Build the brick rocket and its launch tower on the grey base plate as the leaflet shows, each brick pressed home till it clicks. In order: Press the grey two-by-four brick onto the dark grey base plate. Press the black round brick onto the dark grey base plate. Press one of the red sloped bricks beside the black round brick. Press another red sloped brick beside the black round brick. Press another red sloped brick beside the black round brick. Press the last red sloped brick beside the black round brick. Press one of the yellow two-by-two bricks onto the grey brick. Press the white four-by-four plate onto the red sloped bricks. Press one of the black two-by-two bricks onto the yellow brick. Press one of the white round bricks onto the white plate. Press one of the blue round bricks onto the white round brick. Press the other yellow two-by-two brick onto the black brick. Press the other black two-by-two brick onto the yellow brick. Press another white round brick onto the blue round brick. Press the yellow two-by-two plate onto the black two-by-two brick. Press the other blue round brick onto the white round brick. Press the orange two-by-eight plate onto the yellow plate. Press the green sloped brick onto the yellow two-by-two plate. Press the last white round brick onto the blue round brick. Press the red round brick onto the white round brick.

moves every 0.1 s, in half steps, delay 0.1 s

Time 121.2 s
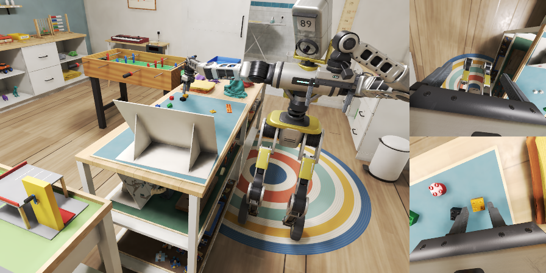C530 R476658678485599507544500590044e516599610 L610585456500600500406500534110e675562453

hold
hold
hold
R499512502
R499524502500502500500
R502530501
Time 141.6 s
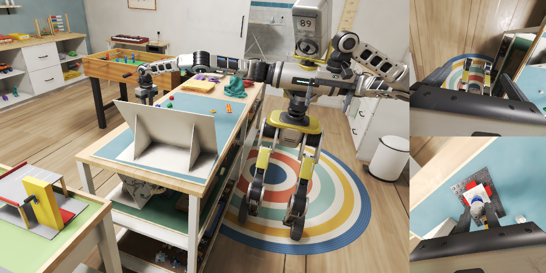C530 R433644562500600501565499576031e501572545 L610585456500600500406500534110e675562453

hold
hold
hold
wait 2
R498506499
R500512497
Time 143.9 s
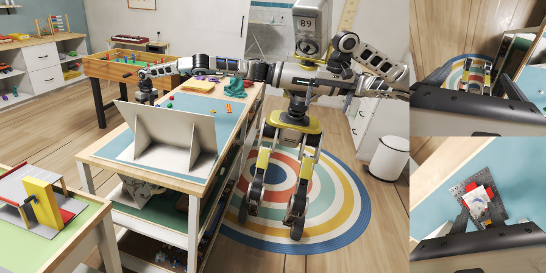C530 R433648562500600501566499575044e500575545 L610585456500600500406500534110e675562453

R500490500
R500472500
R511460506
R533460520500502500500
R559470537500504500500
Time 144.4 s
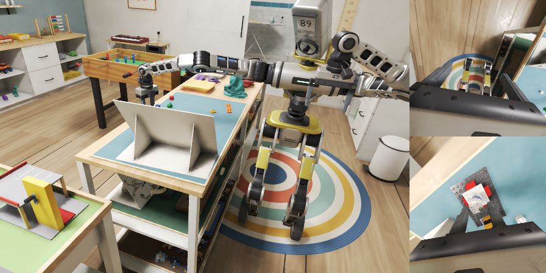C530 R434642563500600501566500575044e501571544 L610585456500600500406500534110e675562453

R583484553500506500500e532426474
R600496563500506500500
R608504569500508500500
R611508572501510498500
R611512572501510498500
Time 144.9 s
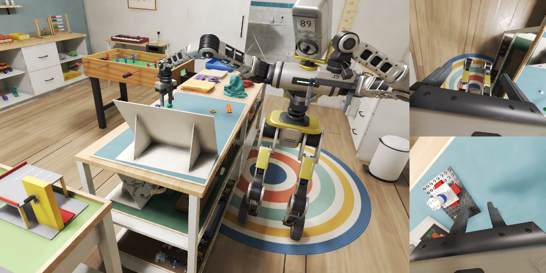C530 R458640579499600500570501571044e509553539 L610585456500600500406500534110e675562453

R611516572501512498500
R611520572501512498500
R610522570500512497500
R611524569498512499500
R610526570500510500500
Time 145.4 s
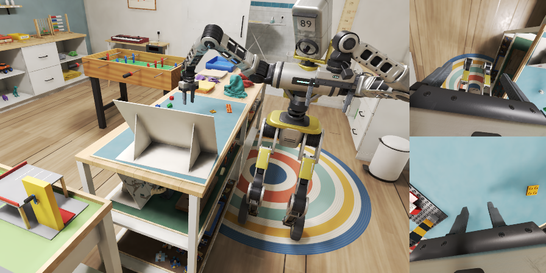C530 R485644596500600500577500564044e512545546 L610585456500600500406500534110e675562453

R608530569501510498500
R603534566501508498500
R594536558501508498500
R580536550e477540553
R563536540501504498500e471556535
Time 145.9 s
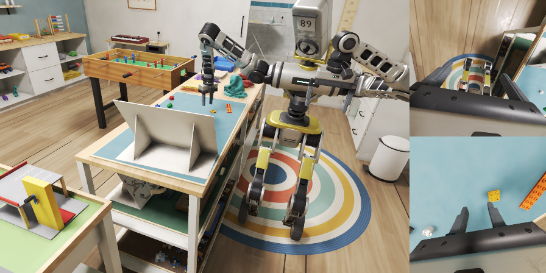C530 R515653615500600500583500556044e509545564 L610585456500600500406500534110e675562453

R542534527e475554526
R521530516e486536522
R508522506e493520512
hold
R500502500
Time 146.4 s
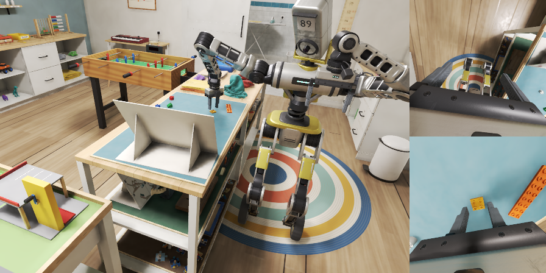C530 R523661620501600500583500555044e504556571 L610585456500600500406500534110e675562453

hold
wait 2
R500510500
R500518500
R501524498499502502500
R500522497
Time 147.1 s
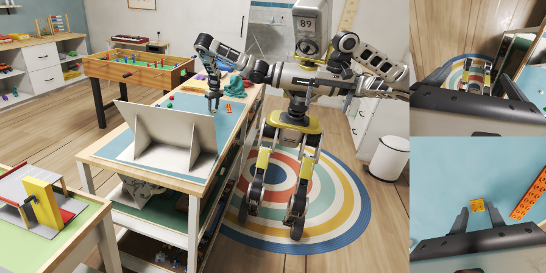C530 R523663620501600500583499555044e504557572 L610585456500600500406500534110e675562453

R500518500500500500500
R499510502500500500460
R500504500500500500460
R500502500500500500469
hold
R498498499
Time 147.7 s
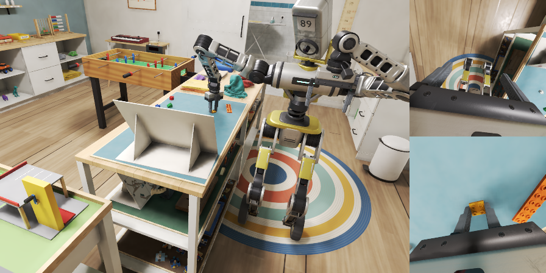C530 R523666620500600500584500555031e503559574 L610585456500600500406500534110e675562453

R498484496500498500500
R490468490
R467456467500496500500
R444452445500490500500
R425452426500486500500
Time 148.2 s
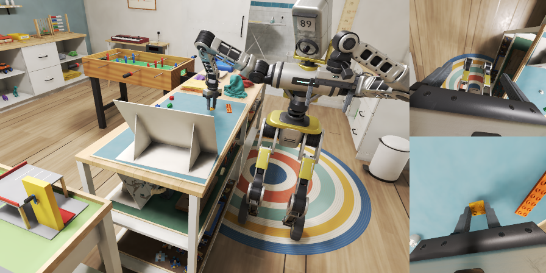C530 R518659615500600500582500557031e505554569 L610585456500600500406500534110e675562453

R415456416500482500500
R411460412500478500500
R411462412500476500500
R411462412498476499500
R411464412497476500500
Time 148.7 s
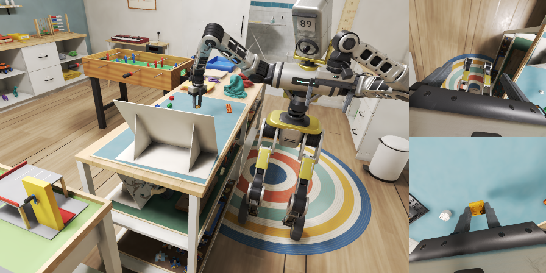C530 R495648592500600501570499572031e513543545 L610585456500600500406500534110e675562453

R411464412499476502500
R409464411499476502500
R410464410500478500500
R412468414500480500500
R419472419499482502500
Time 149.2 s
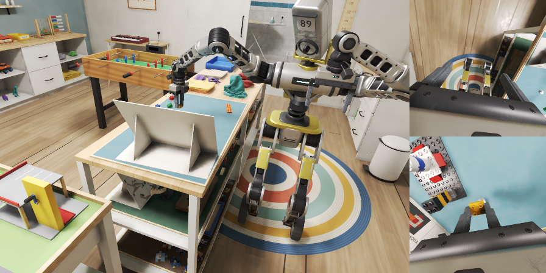C530 R471638569500600501553499585031e518546529 L610585456500600500406500534110e675562453

R425478426499486502500
R437490440499490502500
R452504454500494500500
R472516474
R488522489
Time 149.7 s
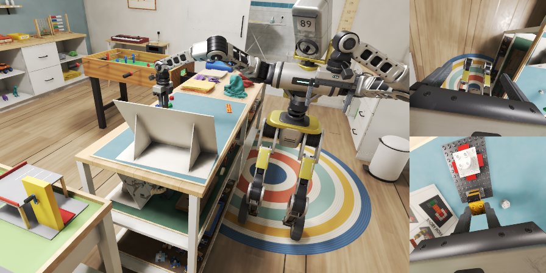C530 R455636552500600501544499590031e516553525 L610585456500600500406500534110e675562453

R497514498499500502500
hold
R502500501
hold
hold
hold
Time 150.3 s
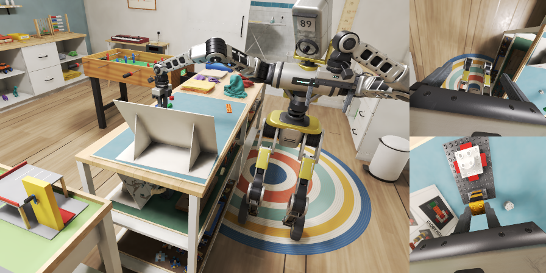C530 R454638552500600501544500590031e515555525 L610585456500600500406500534110e675562453

hold
R500504500
R497508500
R499510502
R500510500
R500514500
R500516500
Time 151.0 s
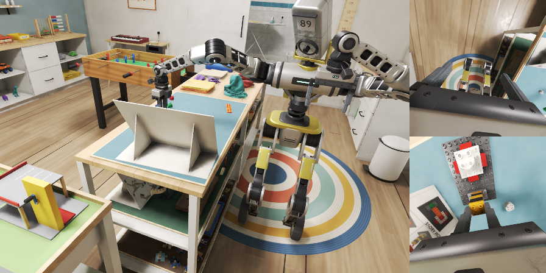C530 R454640552500600500544500590031e515555525 L610585456500600500406500534110e675562453

R500520500
R500524500500500500500
R500520500
hold
R500510500
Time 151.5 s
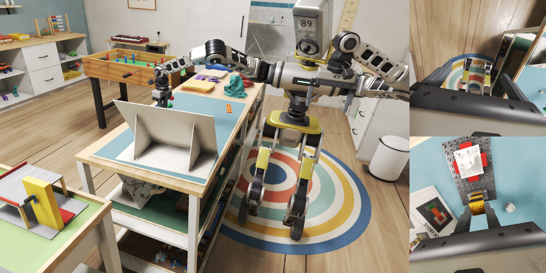C530 R454641552499600501544500590031e514556525 L611585456500600500406500534110e675562453

R500502500
R500500500
hold
hold
hold
R500500500500500500515
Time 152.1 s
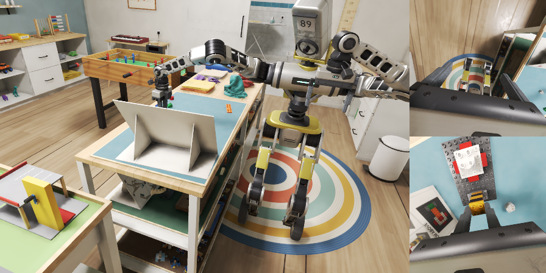C530 R454641552499600501544500590031e515556525 L610585456500600500406500534110e675562453

R500500500500500500513
hold
hold
R500490500
R499476502
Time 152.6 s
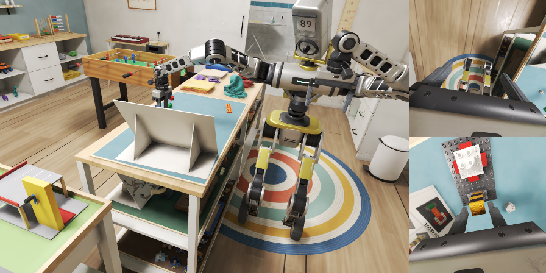C530 R454641552499600501544500590045e515556525 L610585456500600500406500534110e675562453

R495470516
R490476540
R483492570500500503500
R474510598501500506500
R469524614502500507500
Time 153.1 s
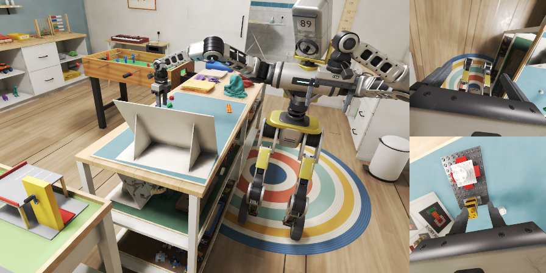C530 R451636563498600501544500590044e513554530 L610585456500600500406500534110e675562453

R468530621504498508500
R468530621506498509500
R468530621506498509500
R468532619506500509500
R468534619504500508500
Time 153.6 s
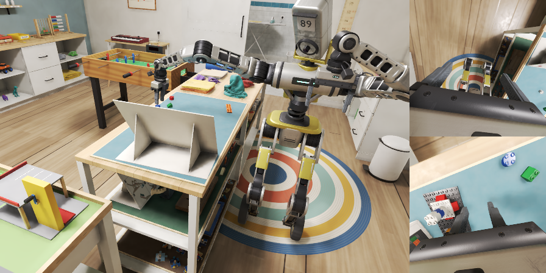C530 R443644595491599504543500590044e503562550 L610585456500600500406500534110e675562453

R470532613504498508500
R473532602504498508500
R477532583502500507500
R483536562
R488534539500500503500
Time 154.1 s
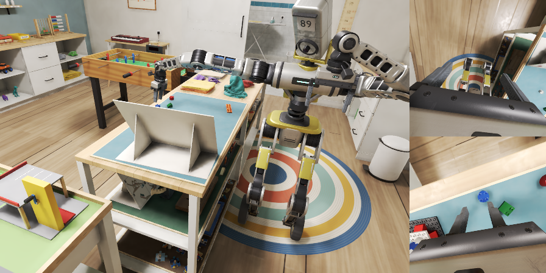C530 R436653621486599507542500591044e499576574 L610585456500600500406500534110e675562453

R494530518
R498518506
R499508502502500501500
hold
hold
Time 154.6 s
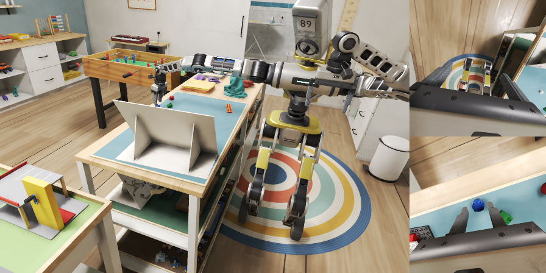C530 R435658625484599507542500591044e500583582 L610585456500600500406500534110e675562453

hold
hold
R500512500
R500522500
R499530502
R499528502
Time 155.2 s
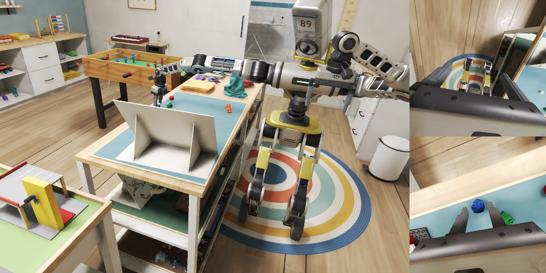C530 R435661625485599507542500591044e501584583 L610585456500600500406500534110e675562453

R500522500
R500514500500500500460
R500506500500500500460
R500502500500500500470
hold
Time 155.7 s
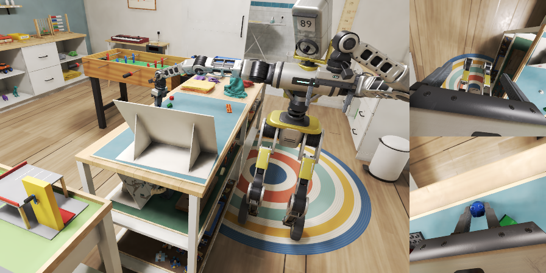C530 R435665625485599508542500591030e502587586 L610585456500600500406500534110e675562453

R498498499
R500486497
R500468487
R500452460
R497444430
R496442406500502500500
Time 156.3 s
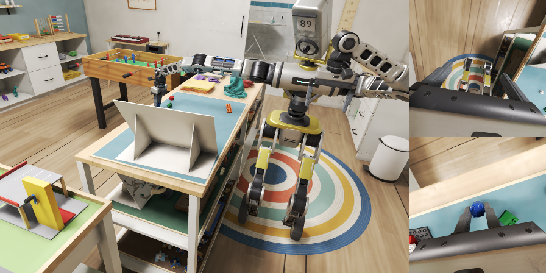C530 R435659621484598507542500591030e500581579 L610585456500600500406500534110e675562453

R496448392
R497450385
R496452382e515452416
R496454382e521458423
R497458385500502500500
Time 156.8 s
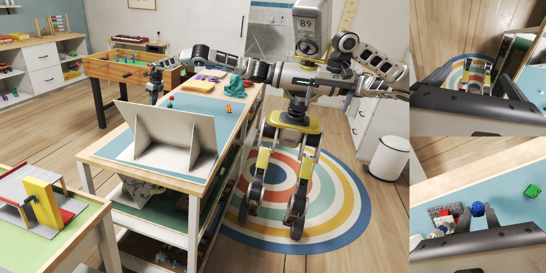C530 R433645593484598508543500590030e501566555 L610585456500600500406500534110e675562453

R495462394
R496470406
R497488425
R498504443
R499516469
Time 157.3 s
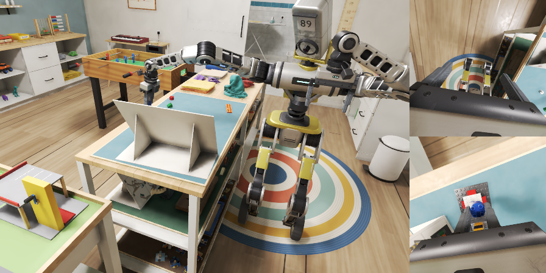C530 R433637567484598508544500590030e506561538 L610585456500600500406500534110e675562453

R500520487
R500514497
R500506500
hold
hold
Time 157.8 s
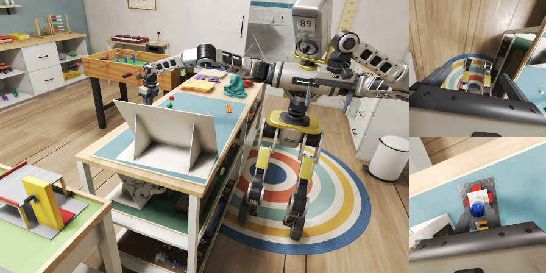C530 R432640562484598508544500590030e506563536 L610585456500600500406500534110e675562453

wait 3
R500504500
R500508500
R499510502
R499510502
R500516500
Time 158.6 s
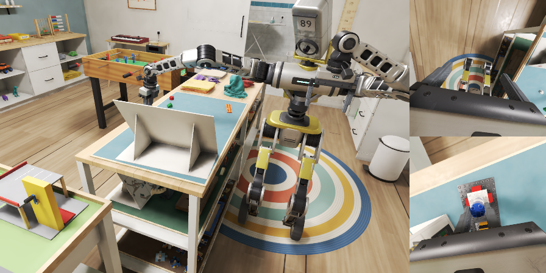C530 R432642563484598508544500590030e506564536 L610585456500600500406500534110e675562453

R500520500
R499522502
R499516502
R500508500
R500502500
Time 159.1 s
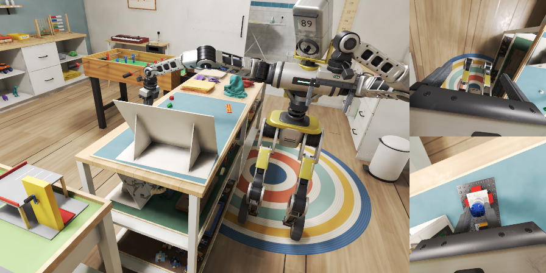C530 R432643562483598508543500590030e505565536 L611585456500600500406500534110e675562453

hold
R500500500
hold
hold
R500500500500500500514
R500500500500500500513
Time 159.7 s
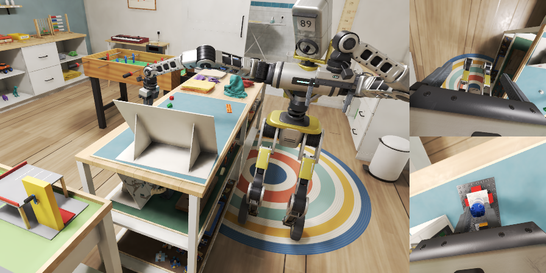C530 R432643563484598508544500590031e505564536 L610585456500600500406500534110e675562453

hold
hold
R500490500
R500472500
R514462508500502500500
R536466522498506499500
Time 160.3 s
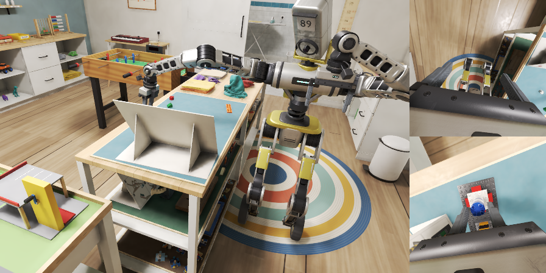C530 R432640563484598508543500590043e506563536 L610585456500600500406500534110e675562453

R561482539498510499500
R586498555497516498500
R605510564494522498500
R612516567494528498500e524446515
R613518570495530496500
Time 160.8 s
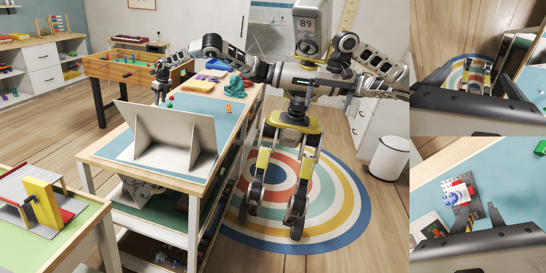C530 R450637574486599507554502584043e512550535 L610585456500600500406500534110e675562453

R613520570495532496500
R613520570494536495500
R614520568494538495500
R613522570494538495500
R611522569494538495500
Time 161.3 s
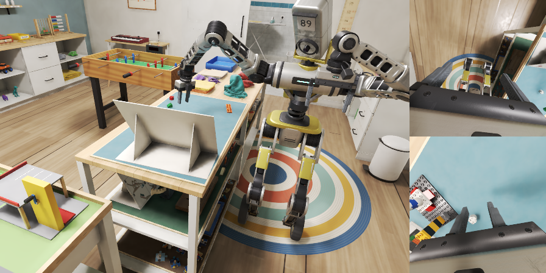C530 R477641591489599505575505566043e516540543 L610585456500600500406500534110e675562453

R611522569495538496500
R613522570496538495500
R614524568495538494500e477526558
R612524567495536494500e466546555
R611522569496534495500e456568555
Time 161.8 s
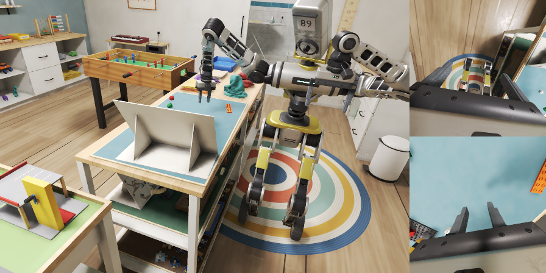C530 R511648611495600502595504532043e512540560 L610585456500600500406500534110e675562453

R610522570498532496500e459578567
R605524567498526496500e465592573
R598526559498522496500e471602571
R583526553501518496500e485600566
R566530542501512498500
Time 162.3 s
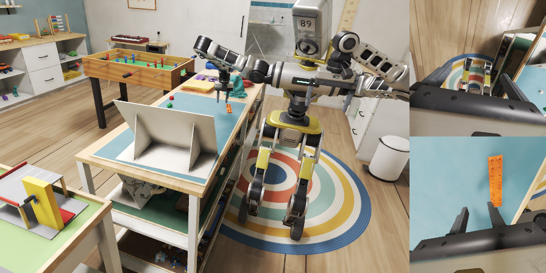C530 R539654628499600500600501506043e503563578 L610585456500600500406500534110e675562453

R544530528501508498500
R525530514
R509522504
R503510500500500500500
hold
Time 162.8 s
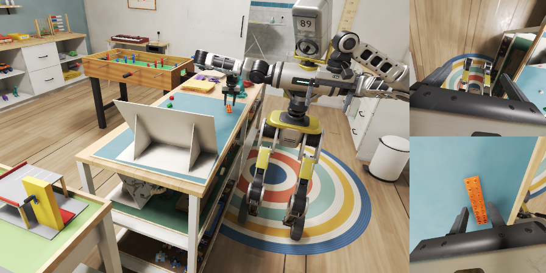C530 R550661635500600500600500499043e502578588 L610585456500600500406500534110e675562453

hold
hold
hold
R499508502
R499518502
R500524500
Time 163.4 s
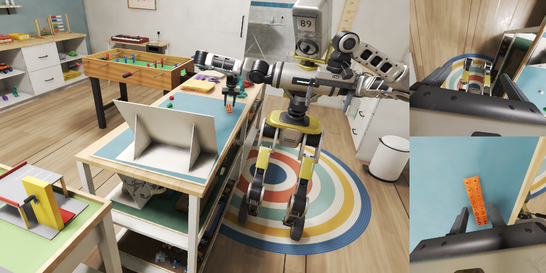C530 R550662635500600500600500499043e502579588 L610585456500600500406500534110e675562453

R500522500
R500518500
R500510500500500500460
R500504500500500500460
R500502500500500500462
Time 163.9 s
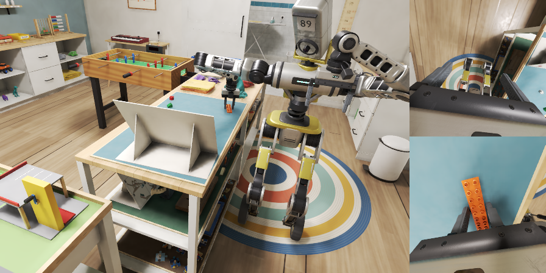C530 R550667635500600500600500499031e503581589 L610585456500600500406500534110e675562453

hold
R498498499
R494484495
R486466489500496500500
R459456469500490500500e492436451
R430456447500486500500e495404424
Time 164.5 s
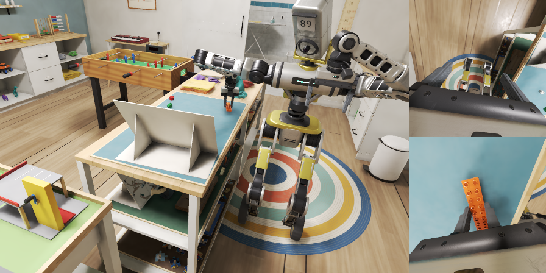C530 R547662633500600500600500501031e502577587 L610585456500600500406500534110e675562453

R408458433500478500500
R398464426500472500500
R395466423500468500500
R393468422500466500500
R393468422497464500500
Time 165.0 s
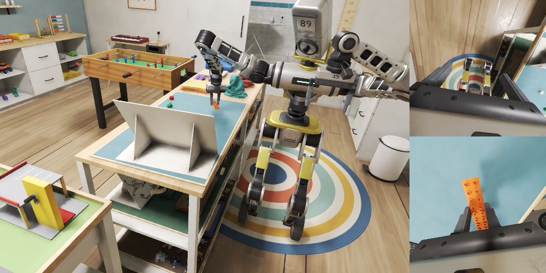C530 R522652614500600501597500524031e505552564 L610585456500600500406500534110e675562453

R393470422497462500500
R393470422499460502500
R393470422500460500500
R393470422500460500500
R393470422499460502500
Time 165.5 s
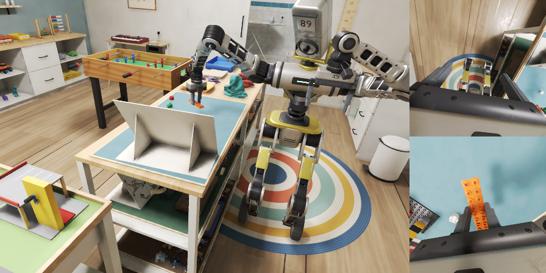C530 R493644594500600501582499557031e513544542 L610585456500600500406500534110e675562453

R393472422499462502500
R393472422499464502500
R393472422500466500500
R395474423500468500500
R401478428499472502500
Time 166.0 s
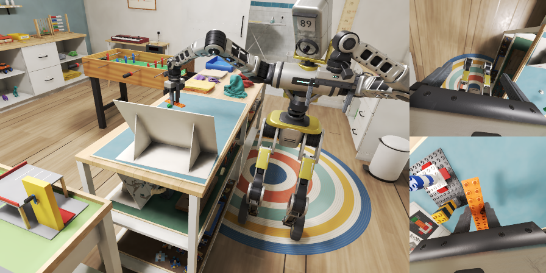C530 R465636573500600501558499581031e515548532 L610585456500600500406500534110e675562453

R408482436499478502500
R424492445499484502500
R440506457499490502500
R464516475499494502500
R483522490
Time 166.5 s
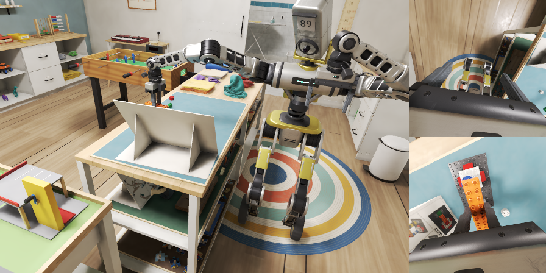C530 R444634558500600501544499590031e510557533 L610585456500600500406500534110e675562453

R494516498
hold
hold
hold
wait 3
R500504500
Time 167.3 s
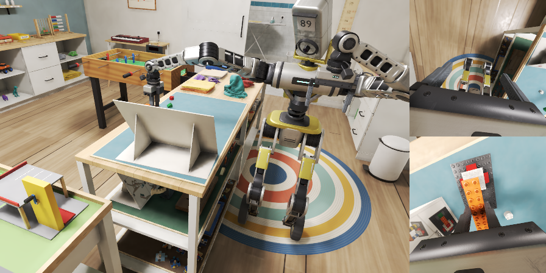C530 R443637557500600500544500590031e508560533 L610585456500600500406500534110e675562453

R500508500
R500510500
R500510500
R500514500
R500520500
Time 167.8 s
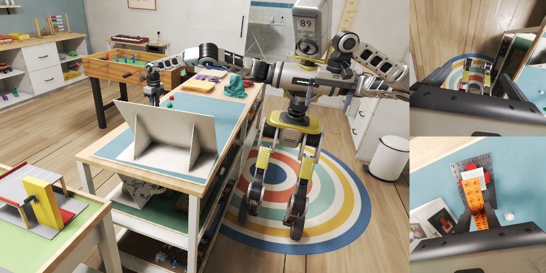C530 R443639557500600500544500590031e508561533 L610585456500600500406500534110e675562453

R500526500
R500532500
R500528500500500497500
R500526500
R500514500
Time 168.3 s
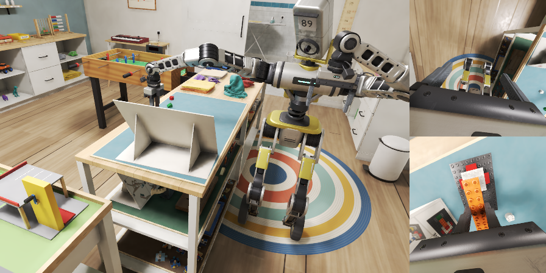C530 R443640557499600501544500590031e507562533 L611585456500600500406500534110e675562453

R500502500
R500500500
hold
hold
hold
R500500500500500497514
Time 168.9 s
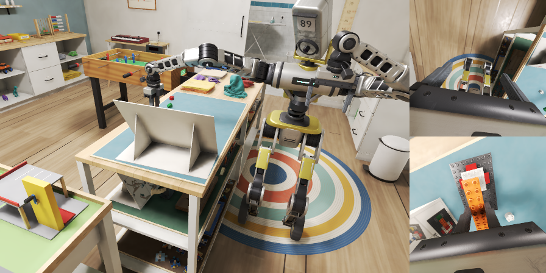C530 R443640557499600500544500590031e508562533 L610585456500600500406500534110e675562453

R500500500500500497513
hold
R501500498500500500500
R502496501
R500482503
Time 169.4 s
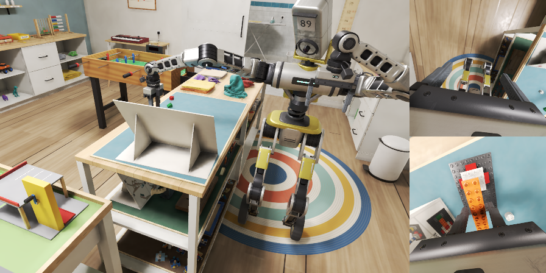C530 R443640557500600500544499590044e507562534 L610585456500600500406500534110e675562453

R501468508500504500500
R505468534500520500500
R509476564500540500500
R512492590500560500500
R512504597500572500500
